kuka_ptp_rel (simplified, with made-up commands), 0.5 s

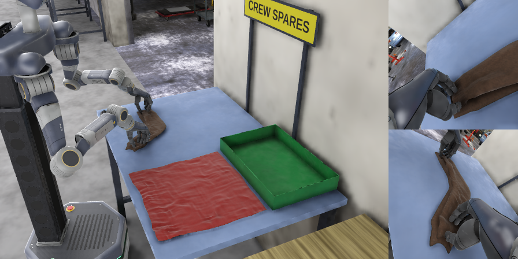R joints 54 45 -102 110 44 -59 -1, 384 -31 817, 0 0 -100, 52 85 0, 23, tips 15 28 124, 20 66 125, 4 66 124, -13 67 122, -28 69 110. L joints 100 38 -116 120 4 -76 54, 395 285 817, 1 0 -100, -90 -43 -1, 22, tips 15 -28 124, 21 -65 125, 4 -66 125, -13 -65 121, -28 -69 110. Torso joints 570. Base. Camera 604 -1459 1724, 2 86 -51, 100 -4 -2

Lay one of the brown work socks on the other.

R: PTP_REL {A1 0.47, A2 0.09, A3 -0.25, A4 0.11, A5 0.19, A6 0.10, A7 -0.26}
R: GRIP(22.0)
R: SET_thumb({thumb_x 0.7, thumb_y 16.6, thumb_z -2.9})
R: SET_index({index_x -0.5, index_y -4.6, index_z -0.4})
R: SET_middle({middle_x 0.0, middle_y -2.2, middle_z -0.4})
R: SET_ring({ring_x -0.1, ring_y -2.0, ring_z -0.3})
R: SET_little({little_x 0.5, little_y -2.1, little_z -0.2})
L: GRIP(29.1)
L: SET_thumb({thumb_x 1.1, thumb_y -8.9, thumb_z -1.4})
L: SET_index({index_x -0.4, index_y 0.1, index_z -0.1})
L: SET_middle({middle_x 0.0, middle_y 2.1, middle_z -0.5})
L: SET_ring({ring_x -0.1, ring_y -1.2, ring_z 0.8})
L: SET_little({little_x 0.2, little_y 3.5, little_z -0.2})
